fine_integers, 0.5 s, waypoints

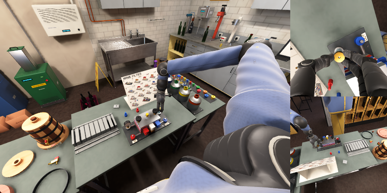R 597 -449 93, 0 0 -100, -86 51 0, 19, tips 0 -22 176, 15 21 177, -15 18 177. Base. Camera 129 -51 774, 64 -36 -67, -49 -87 0
59741,-44939,9277,-15581,27272,51,1902,0,-2232,17571,1517,2070,17741,-1517,1770,17705,0,0,0

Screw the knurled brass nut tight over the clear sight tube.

59722,-44866,9309,-16002,26978,-32,2263,0,-2483,17598,1517,2298,17759,-1517,2022,17715,13,-5,0
